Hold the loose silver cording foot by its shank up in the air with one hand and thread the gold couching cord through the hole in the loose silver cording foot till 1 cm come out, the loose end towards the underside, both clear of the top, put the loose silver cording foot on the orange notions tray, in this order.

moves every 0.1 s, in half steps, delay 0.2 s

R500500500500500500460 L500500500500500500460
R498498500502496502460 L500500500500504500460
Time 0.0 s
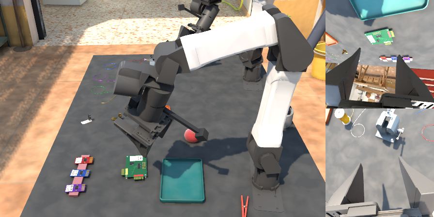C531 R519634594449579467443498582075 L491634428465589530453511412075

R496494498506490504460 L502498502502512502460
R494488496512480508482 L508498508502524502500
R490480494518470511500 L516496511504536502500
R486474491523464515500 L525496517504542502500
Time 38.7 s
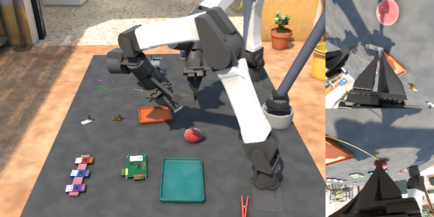C531 R525647504498581442600501499000 L507639480536585538422550462008

R505538536500500498500
R503528532
R501516524
R496504514496500502522
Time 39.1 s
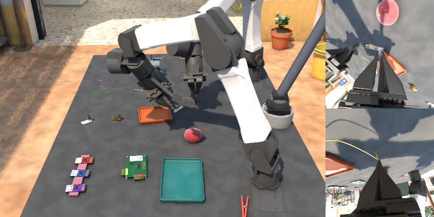C531 R525653508499582443600499498000 L507639480536585538422550462008

R496498508
hold
hold
R500494500
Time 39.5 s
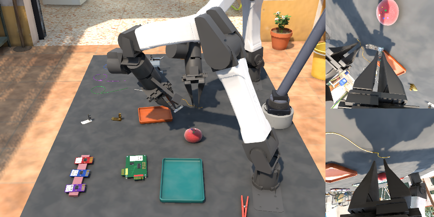C531 R525655511499582443600499498022 L507639480536585538422550462008

R498488498
R498480500
R498468502
R496458504
R494462502
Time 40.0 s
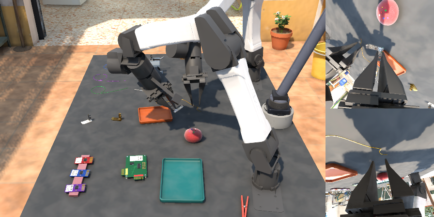C531 R526655512500582443600499497022 L507639480536585538422550462008

hold
hold
hold
R498494498510508502500
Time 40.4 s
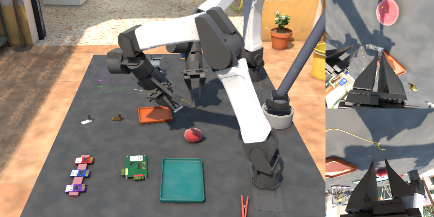C531 R526651513500582443600499498022 L507639480536585538422550462008

R500502496522518503500
R500510496530526505500
R504520494532526505500
R506520496528522503500
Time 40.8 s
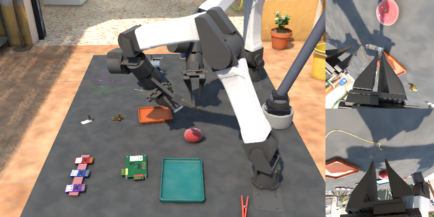C531 R526651513495586449600500491022 L507639480536585538422550462008

R504516498522518503500
R502506498514510504500
hold
hold
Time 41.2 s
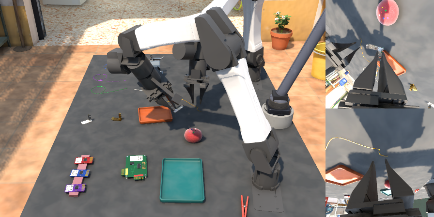C531 R527654512487593464598505479022 L507639480536585538422550462008

R498508496502502500497
R498516494502500498500
R498520492500500498500
R500522492
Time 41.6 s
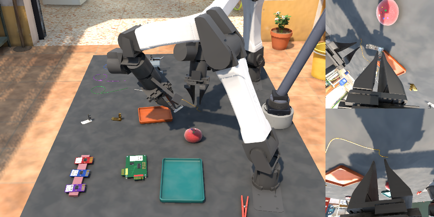C531 R527655512487593466598506479019 L507639480536585538422550462008

R502522494
R504526498
R506526500
R508526500
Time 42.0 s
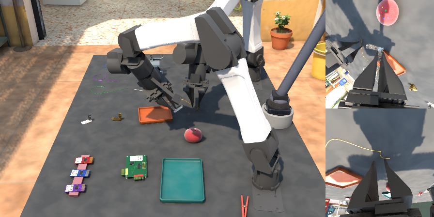C531 R526657511487593465597506479019 L507639480536585538422550462008

R506522500
R506522498
R506526500
R506532500500500498481
hold
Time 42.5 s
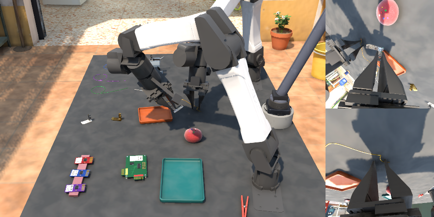C531 R526659511487593465597506479019 L507639480536585538422550462008

hold
hold
R502528504
R500510504
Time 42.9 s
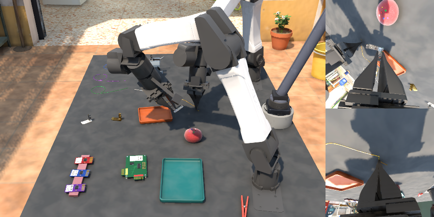C531 R526659511487592464597505478000 L507639480536585538422550462008

R496492504
R496488504
R496488502
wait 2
R492494492498490504500 L502494492498496506500
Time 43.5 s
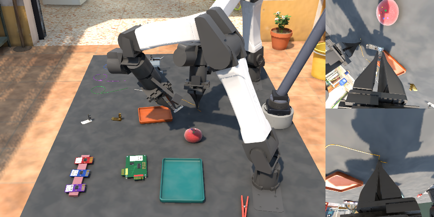C531 R527659512489593466598504479000 L507639480536585538422550462008

R490496490500480502500 L502496490498488512500
R490496488502468502500 L499496484499478522500
R494500486502458500500 L499496480499472528500
R498504490504454498500 L499494470499466532500
R502506490504452498500 L499494464501464532500
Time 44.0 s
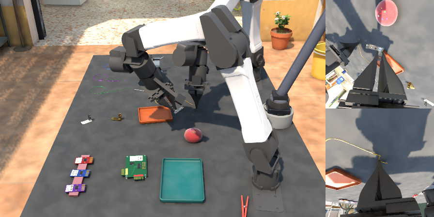C531 R526658511491593465599506491000 L507638479527588539422544456008

R500504492504452498500 L499494460503462532500
R498500492504452500500 L497496460505462530500
R498500488504452500500 L497496464507462530500
R496500490502452500500 L495496468509462530500
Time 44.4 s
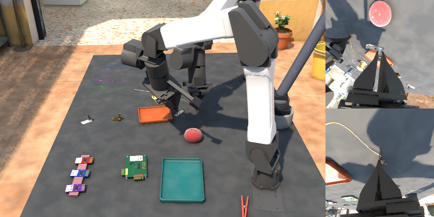C531 R526659510500594466599505515000 L507638474505590543425532442008

R496500488502452498500 L495496476509466526500
R500502486502452498500 L493496484509470522500
R498502486502452500500 L494496494509478518500
R498502488504452500500 L494496496506482514500
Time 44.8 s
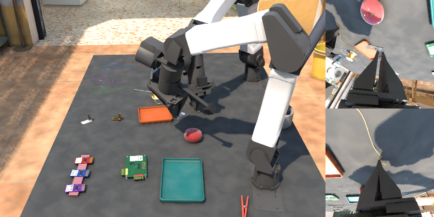C531 R525658508509595469591505542000 L507637469481587545434523429008

R498502488504452500500 L494498498
R498502486504450500500
R498502486504450500500
R496502488504452500500
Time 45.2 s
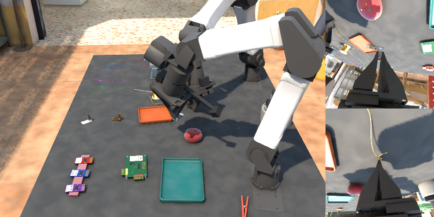C531 R524659507516595474576505565000 L506636468470584546440521423008

R496502490504458500500
R496502492504466502500
R498500492502476502500
hold
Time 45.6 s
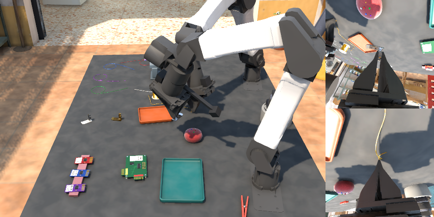C531 R524659505523596481555503583000 L506636468470584546440521423008

R500502496502494500500
R500504498
R500502498
R498492498496500504500
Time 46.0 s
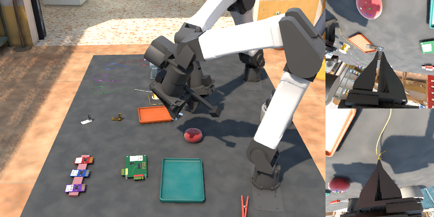C531 R524658504524596484547503588000 L506636468470584546440521423008

R498480496488502510500
R498458496477504517500
R496438498467506523500
R490424498461508525500
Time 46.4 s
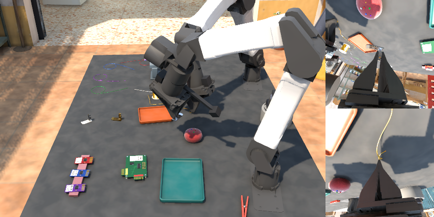C531 R523657504521596481547507588000 L506636468470584546440521423008

R482422503459508525500 L500500500
R478426505461510525500 L504500508
R478430503461508525500 L507502520
R478436503461508525500 L511504540
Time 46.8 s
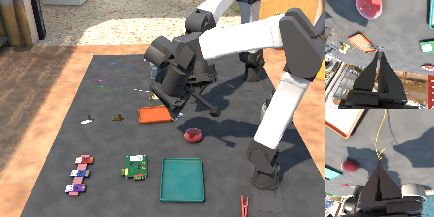C531 R521647504507592463548530583000 L506636468470584546440521423008

R480440503459508525500 L514504556
R482446505457510526500 L516508563
R484452505457510526500 L514508566498498498500
R488462506461508523500 L510504560
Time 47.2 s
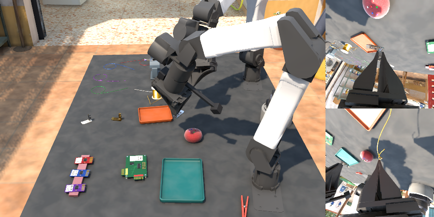C531 R517635504490580441545557569000 L508636475469583546440520423008

R492472506467506519500 L504496554
R496480506475506515500 L500494544
R500486504480504511500 L495496536
L495496524
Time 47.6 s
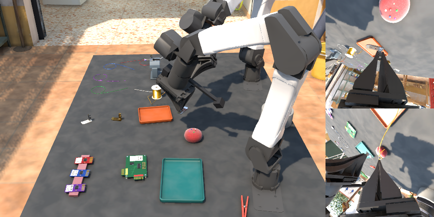C531 R515629505477564427539575553000 L510638484470584544441520422008

L495496516
hold
hold
R502498502496506494514
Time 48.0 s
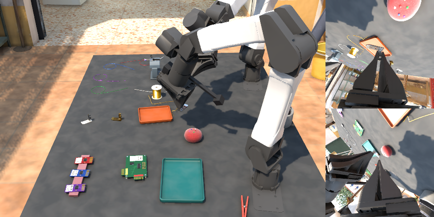C531 R515628506474559424537579549000 L511638486470584544441520422008

R500500502496512488500
R498502502497520480500
R494504504499526472500
R492506502499530468500
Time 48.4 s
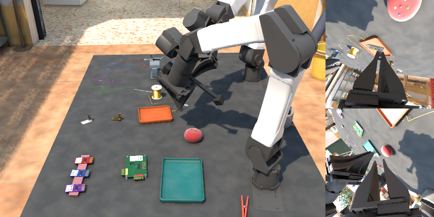C531 R515629506474559424541578547014 L511638486470584544441520422008

R490512500499532464500
R490520500501532464500
R490526500501532464500
R488530502501532464500
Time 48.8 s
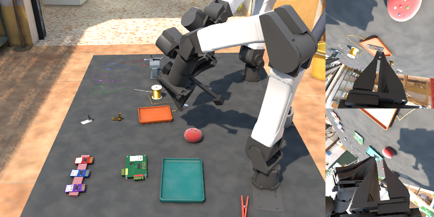C531 R514630507472563428561570538014 L511638486470584544441520422008

R486532504501532464500
R486534504501532462500
R486534506501532462500
R484538511501532462500
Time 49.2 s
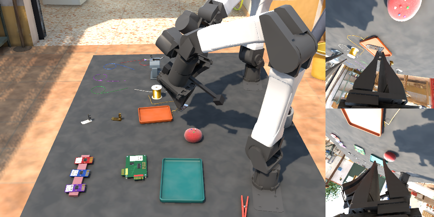C531 R512635507473569432580555524014 L511638486470584544441520422008

R484540511501534464500
R486540506501534464500
R490540504501534462500
R492540506503534462500
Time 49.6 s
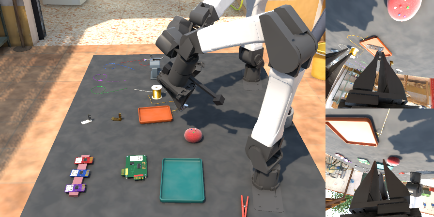C531 R510641508477574437593536509014 L511638486470584544441520422008

R494540506503532462500
R496536504503528464500
R496530504501524468500
R498522502501518476500
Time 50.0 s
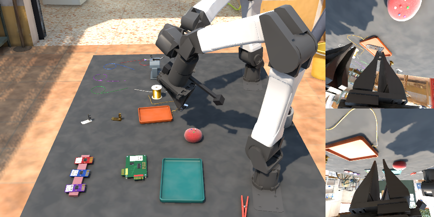C531 R509648509482579441598516490014 L511638486470584544441520422008

R498516502501514482500
hold
hold
hold
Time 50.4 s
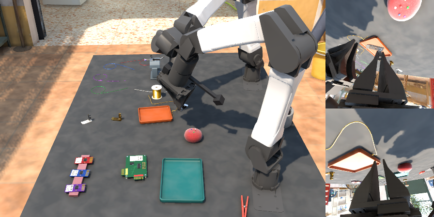C531 R509652510487582444598502479014 L511638486470584544441520422008

R496510500
R494520502
R492528502
R492530502
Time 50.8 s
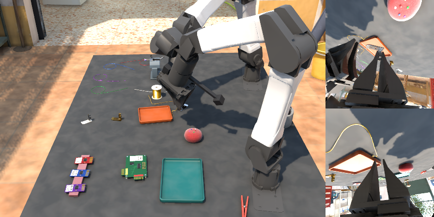C531 R509653510487582444598500478014 L511638486470584544441520422008

R496530502
R502530502
R504526502500498498500
hold
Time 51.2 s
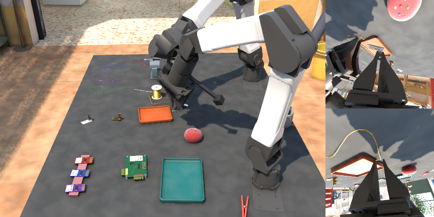C531 R507656510487582444597500477014 L511638486470584544441520422008

R502514502
hold
hold
hold
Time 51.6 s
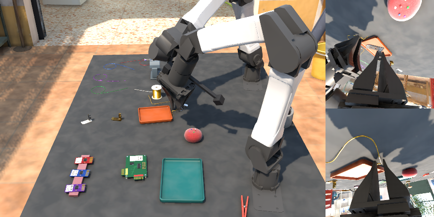C531 R507658510487582444597500478014 L511638486470584544441520422008

R506514502500502494500
R510516500500504492500
R510516500500504492500
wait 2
R506512502498500496486
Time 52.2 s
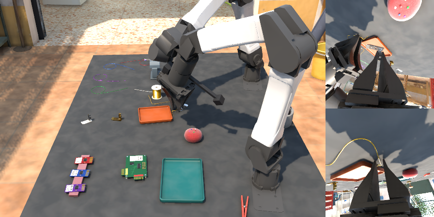C531 R508659510488582444597499476014 L511638486470584544441520422008

hold
R506512500
R506512500500500496500
hold
hold
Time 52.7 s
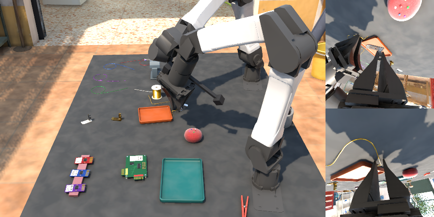C531 R508659510488582444597498476014 L511638486470584545441520422008

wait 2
R506510500
R508502498500498498500
R508492498500496502500
R508476496
R508460494500498504500
R508440494
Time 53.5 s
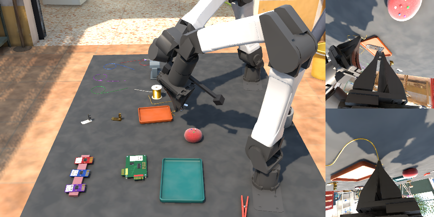C531 R508658509488582444597498477000 L511638486470584545441520422008

R504428494
R500438494
hold
hold
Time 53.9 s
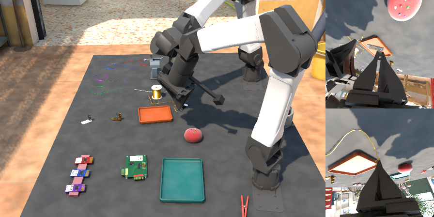C531 R510651509488582444597499478000 L511638486470584545441520422008

hold
hold
R500484502502494506500 L490496510504504498500
R500478508504488510500 L486496512506512494500
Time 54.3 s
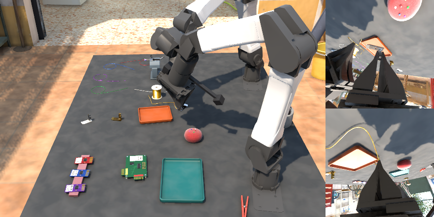C531 R510649509488582444597499478000 L511638486470584545441520422008

R500466514507478516500 L483500517508522486500
R501454518507470522500 L479502519509528480500
R501442518509464526500 L479506527509532476500
R500436514509462526500 L481508533509534476500
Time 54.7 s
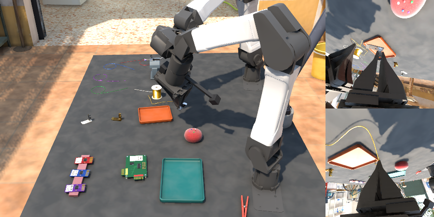C531 R511647511489583445599504485000 L509639488478584549436525428008

R498432512509462526500 L485508539509534476500
R498432508511462526500 L488508544509534474500
R500434506511462526500 L492508550509534474500
R500438504511462524500 L496506554509534474500
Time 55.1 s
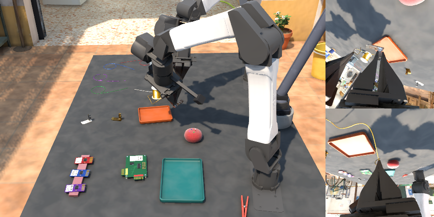C531 R511639514489584447598517508000 L506640494500583555428538443008

R500444504509462524500 L502506556509534472500
R500452502509462524500 L508504556509534472500
R500464502509466524500 L514502554507532474500
R500472500509470520500 L520500547507528478500
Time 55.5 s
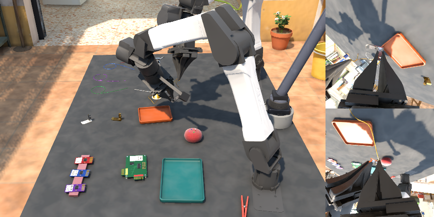C531 R511630515490586451590529533000 L506641504526578557425554462008

R498478500507478516500 L519498535505522482500
R498482500502484512500 L515498525504516486500
R500484500500490508500 L511500516504510492500
R500488500500494506500
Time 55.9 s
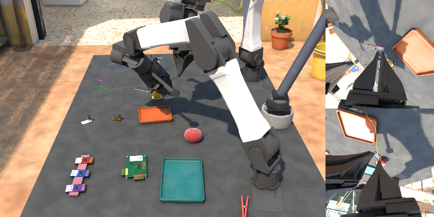C531 R511628515490588453582534547000 L508641510542573555427562473008

R502490500 L504502508
hold
L504500508
L507494516
L511486526500502498500
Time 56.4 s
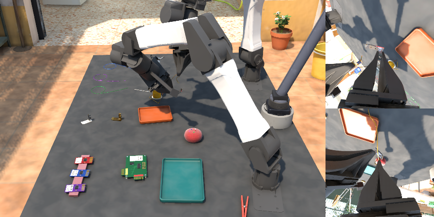C531 R511627515490588453580535548000 L508641510543572555427563474008

L511482528
L509484524
L505488516498500496500
L500494510
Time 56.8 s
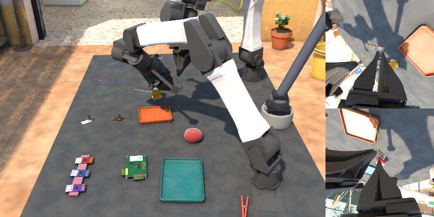C531 R511627515490588453580535548000 L509639513543572554426563475008

hold
L502500506
hold
hold
